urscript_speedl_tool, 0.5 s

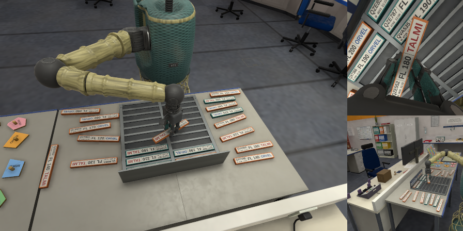R 26 728 520, 0 100 -1, -60 1 80, 29. Base. Camera 817, 4 77 64, 100 -5 0

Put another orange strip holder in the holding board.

speedl(in_tool([0.209, 0.071, 0.042, 0.00, -0.01, 0.67]), a=5)
rq_move(210)
set_base([0.000, 0.000, 0.000])
